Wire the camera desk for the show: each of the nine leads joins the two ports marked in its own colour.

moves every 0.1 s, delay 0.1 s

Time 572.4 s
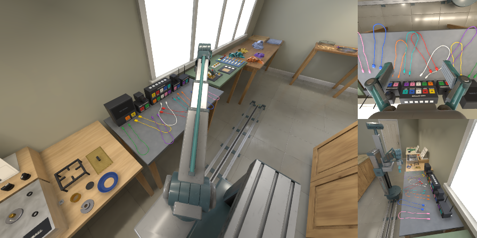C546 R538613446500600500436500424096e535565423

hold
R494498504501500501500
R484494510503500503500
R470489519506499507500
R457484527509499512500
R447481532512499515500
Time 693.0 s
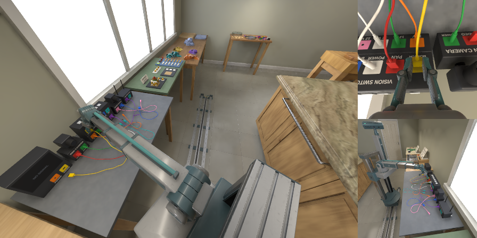C546 R340668385453587512476500403020e388619365

R487501504
hold
R491501503
R495501502
R498501501
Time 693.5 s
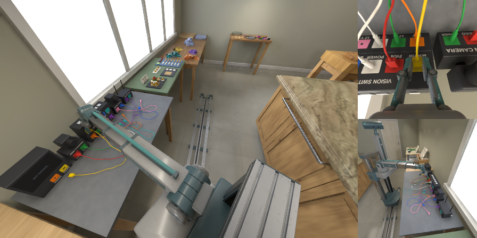C546 R340668386453588511476500403020e386619365

R499501501
hold
hold
R500500500500500500500
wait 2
R499500500
R499500500500500500511
hold
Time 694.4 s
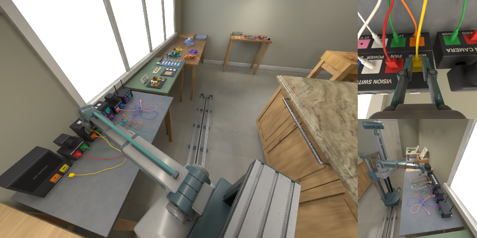C546 R340668386452587512476500403020e388619365

hold
hold
hold
hold
R501498500
R505491498
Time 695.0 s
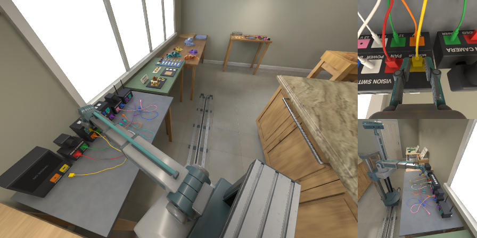C546 R340668386452587512476500403031e388619364

R510483493500499501500
R513481480
R512484465500497501500
R507496449500496500500
R502508439500493500500
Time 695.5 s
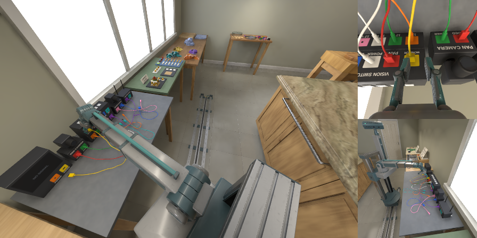C546 R344662376451587511478500402031e393614357

R498517433500492500500
R496521432500491500500
R495522431500490500500
R495522431500490500500
R496522431499489500500
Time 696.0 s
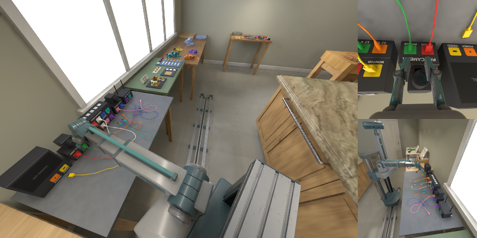C546 R343670349450587505490500400031e394621335

R496522431499490500500
R495522432499491500500
R495523436500492500500
R494523447500494500500
R495521461500496500500
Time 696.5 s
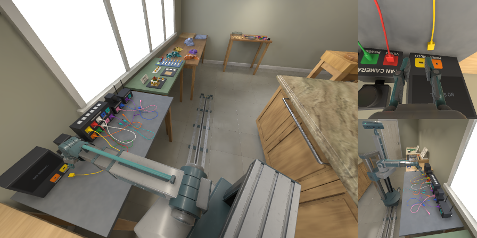C546 R341679322450587499502500400031e393629315

R496515477
hold
hold
hold
R499501500
R495508500
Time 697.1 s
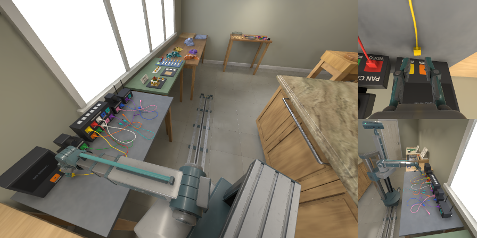C546 R340683316450587498504500400031e393632311

R490516500
R485525499
R482529499
R484527499
R488521500
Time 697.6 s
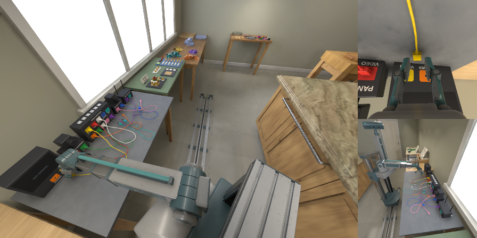C546 R335692316450587498504500400031e387639311

R493512500
R497506500
hold
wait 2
R500500500500499500469
hold
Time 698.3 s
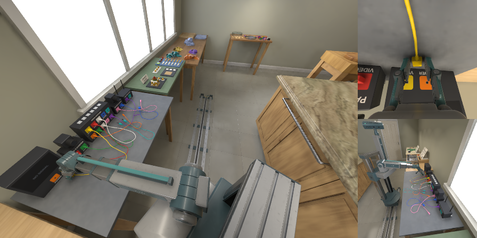C546 R333695316450587498504500400031e385642311

hold
hold
hold
hold
R500498500
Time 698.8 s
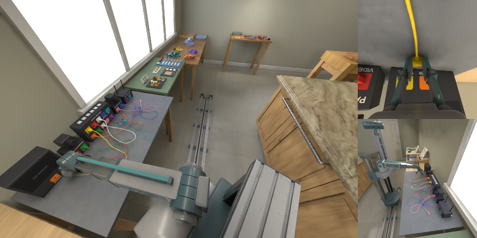C546 R333695316450587498505500400020e385642311

R502488500
R504477500500501500500
R505472501500507500500
R505475503500514500500
R502482506500520500500
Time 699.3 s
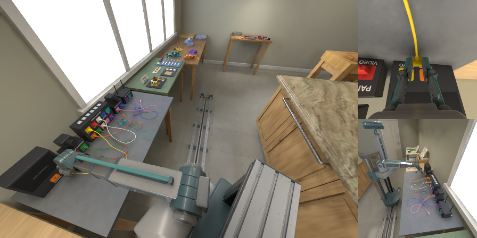C546 R334687316450587500499500400020e387636310

R499489509500522500500
R491496512500518500500
R485501513500512500500
R486503511
hold
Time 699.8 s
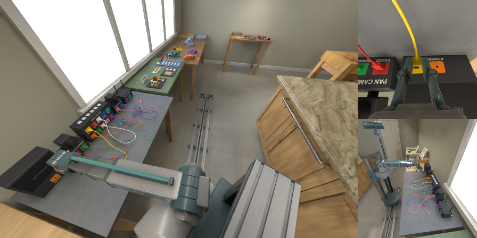C546 R331685320452587511477500403020e383634308

hold
hold
hold
R496502500
R492503501
R488503502
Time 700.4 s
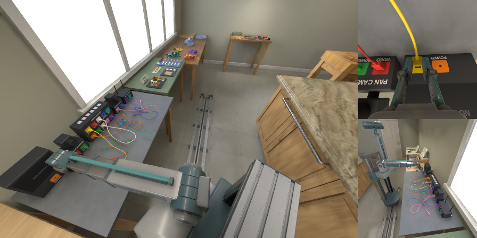C546 R329686321452587512476500403020e381635309

R487502502
R488501503
R488500503
R488500503
R486500503
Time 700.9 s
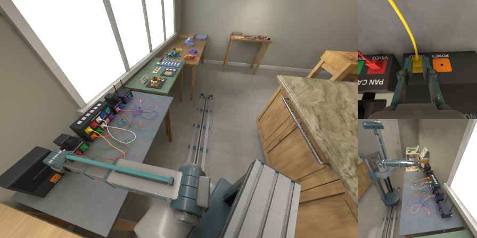C546 R325686322453587511476500403020e376635310

R485500503
R484500504
hold
R489500502
R493500501
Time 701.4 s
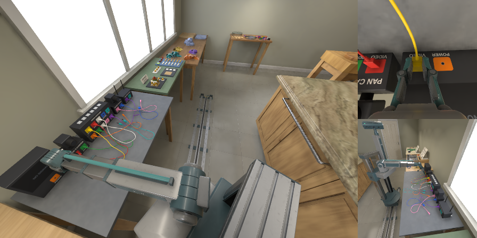C546 R324686322454588511476500403020e374635311

R497500500
R498500500
hold
R498500500
hold
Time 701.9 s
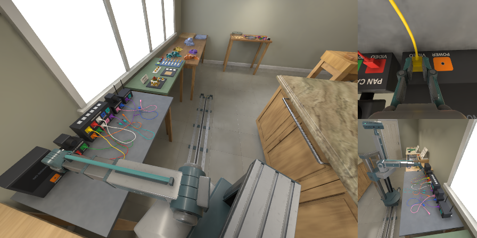C546 R324686322452587512476500403020e376635310

hold
R500500500500500500500
hold
hold
R499500500
R499500500500500500510
R499500500500500500508
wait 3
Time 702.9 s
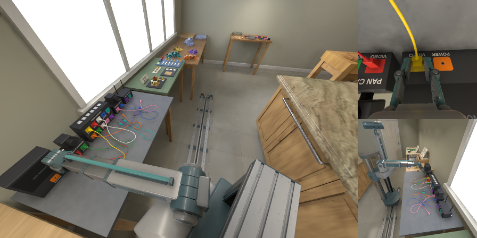C546 R324686322452587512476500403028e376635310

R500500500500500501500
R501496499
R506488499
R513477501
R522464509500501500500
R528456520500502500500
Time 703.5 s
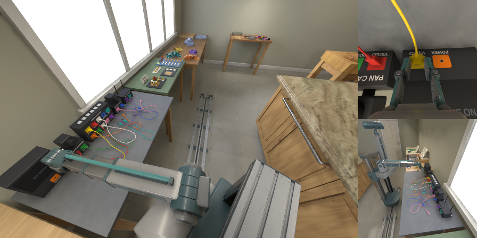C546 R326682322452587512476500403028e379630310

R530454534500504500500
R531460546500505500500
R532469554500506500500
R533479559500507500500
R534488562500507500500
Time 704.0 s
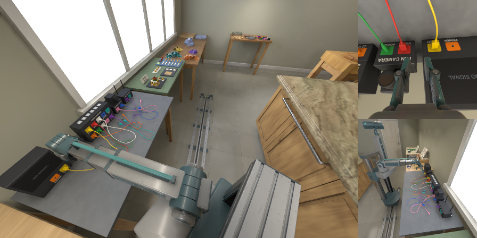C546 R339666338452587514470500404028e391617323

R534494563501507500500
R535498564501508500500
R535500564501508500500
R535500564500508500500
R535500564500508500500
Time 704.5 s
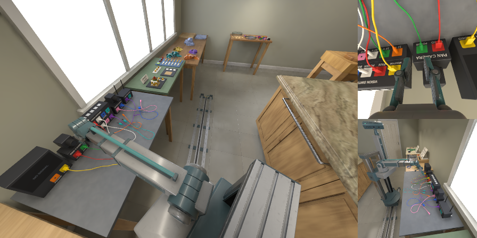C546 R353664364454587519461500408028e402616343

R535500564500508500500
R535500563501509500500
R535500563501508500500
R535501563501508500500
R535503564500508499500
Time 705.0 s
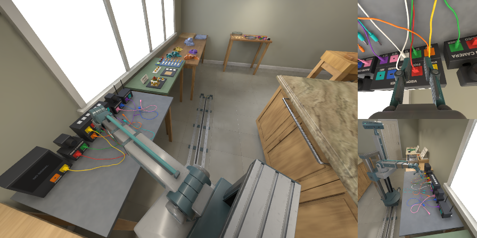C546 R367664390456586524451499413028e412616362

R535508563500508499500
R534516562500507499500
R532525558500506500500
R529534554501506500500
R525540547501505500500
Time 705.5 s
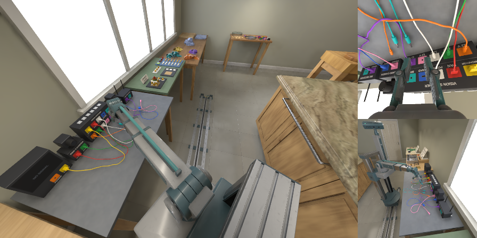C546 R380669415459587528442499418028e421622382

R518541538501504500500
R511535527
R505522516
hold
hold
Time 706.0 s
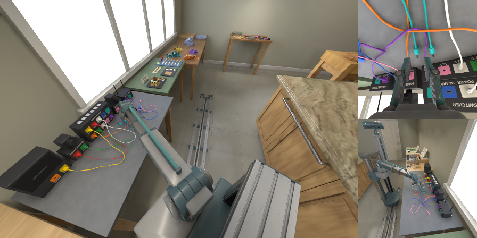C546 R386683428460586530439500421028e424632391

hold
R497508502500499499493
R493516505500497499500
R488525508
R486528509499497500500
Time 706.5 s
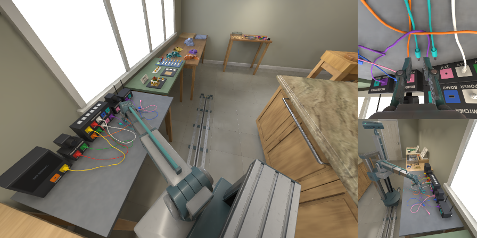C546 R385687430460587530441500419021e423636393

R488526508
R491521507
R495513504
hold
hold
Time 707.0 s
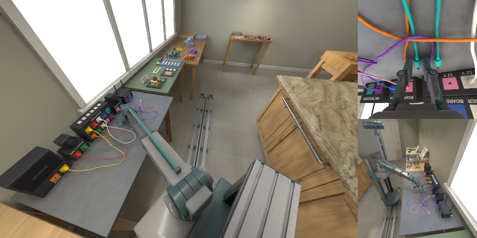C546 R381695432459587528442500418021e419642396

R500500500
hold
hold
R500500500500500500479
hold
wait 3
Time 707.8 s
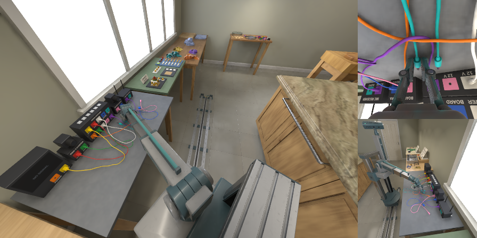C546 R381695432459587528442500418014e419642396

hold
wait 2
R502489500
R504477502
R506464509500498500500
R508458520500497500500
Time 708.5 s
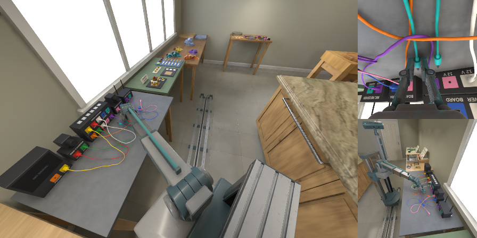C546 R382691432459587528442500418014e420638397

R508464537500495500500
R507473551500493500500
R507484562500491500500
R507491566500490500500
R507496568501490500500
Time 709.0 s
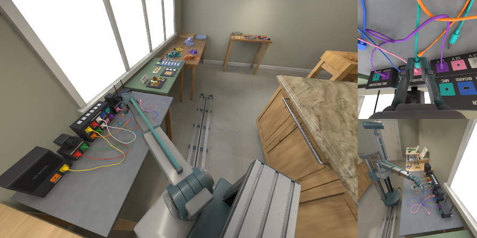C546 R385679449457587525449500414014e423628417

R507499568501490500500
R507500568501490500500
R508500568500490500500
R508499568500490500500
R508499568500490500500
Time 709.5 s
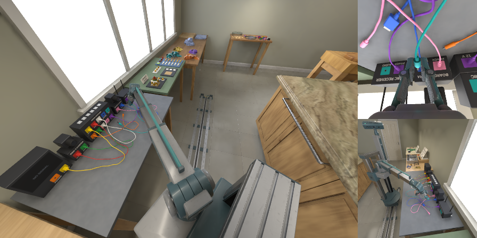C546 R387678477454587519462500407014e425628447

R508501568500491500500
R506502567500491500500
R503505563
R497508556500495500500
R489510542
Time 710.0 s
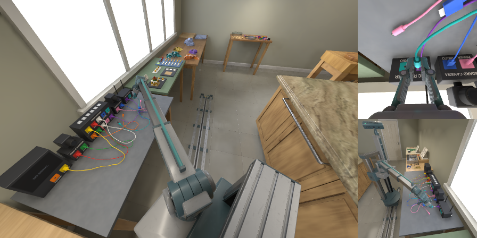C546 R389679504452587513474500403014e426629476

R482510528
R483507514501500500500
hold
hold
hold
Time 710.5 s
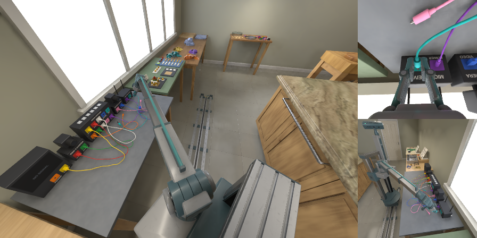C546 R384682513452587512475500403014e422632483

hold
R498508501499500500500
R496515502
R494517503
R492512503
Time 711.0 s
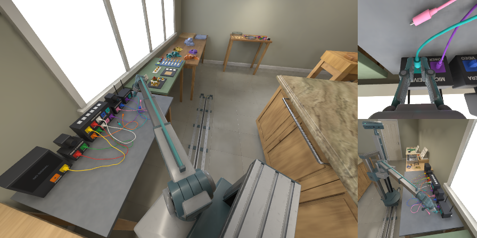C546 R383686514452587512475499403014e421635484

R491505502
R489501502
R486501503
R483500504
R480500505
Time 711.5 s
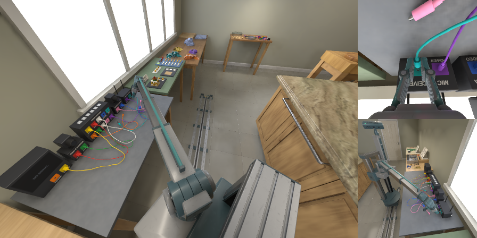C546 R379687515452587512475499403014e416636486

R478500506
R479500505
R482500505
R483500505
R486500504
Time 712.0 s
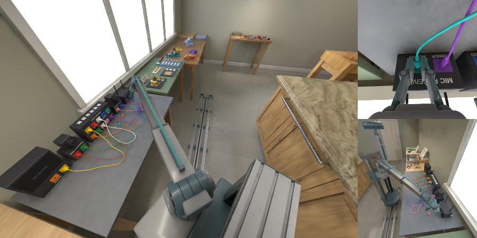C546 R373687516453588511476499403014e410636488

R489500503
R490501503
R494501502
R498501501
R499501501
hold
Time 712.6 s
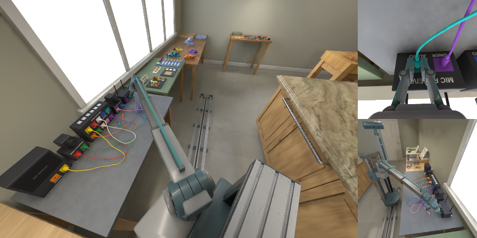C546 R373687517453588512475500403014e410636487

R498500500
hold
hold
R500500500500500500500
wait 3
R499500500500500500510
R499500500500500500509
hold
hold
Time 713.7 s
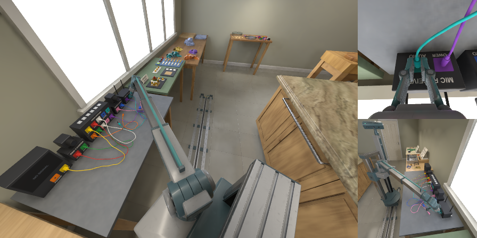C546 R373687516453587512475500403017e411636487

hold
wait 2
R500500500500500501500
R502497500
R507490498
R513483495500502500500
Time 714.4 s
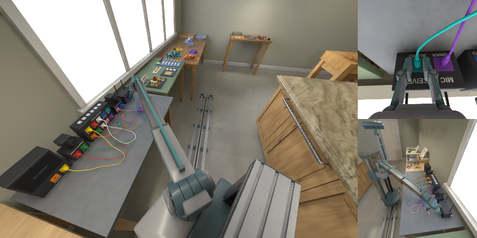C546 R373687516452587512475499403023e412635487

R519479491500507500500
R523480488500513500500
R522486486500518500500
R520492486500522500500
R517496487500524500500
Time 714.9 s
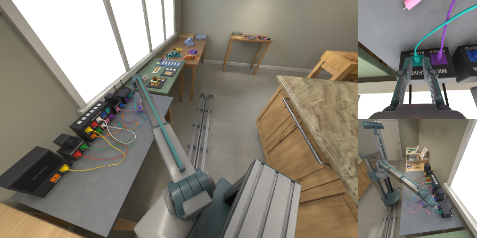C546 R381679513454587519462499408023e418629478

R516498488500524500500
R515499489500524500500
R515500489500524500500
R514501489501524500500
R514501488501524500500
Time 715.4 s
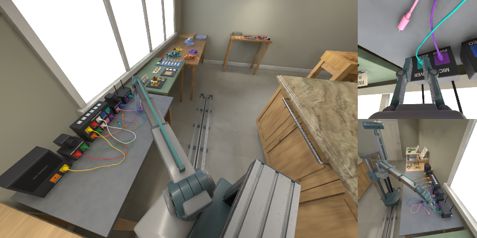C546 R387679508463587533433499426023e420629466

R513502488501524499500
R514502488500524499500
R514503488500524500500
R516503488500525500500
R516504487500525500500
